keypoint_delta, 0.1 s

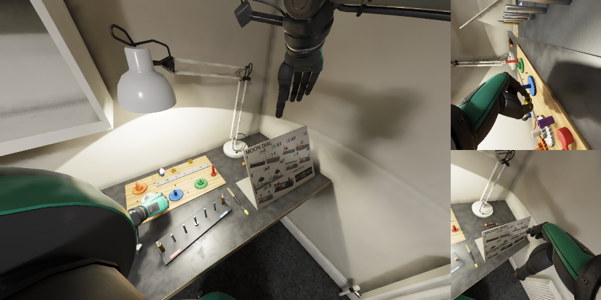R 147 147 369, 0 100 0, 47 0 88, 96, tips 15 -12 123, 21 106 124, 4 106 125, -13 107 122, -28 104 102. L -308 614 392, -33 65 69, -90 0 -43, 4, tips 15 -33 124, 16 -59 126, 7 -44 64, -10 -43 57, -21 -42 52. Base. Camera 671, -1 62 78, 100 2 0

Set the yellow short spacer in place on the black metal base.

R500500500 L509478519492518474482518474t501494499i501507498m500500501r500500500l501500501 B500500500
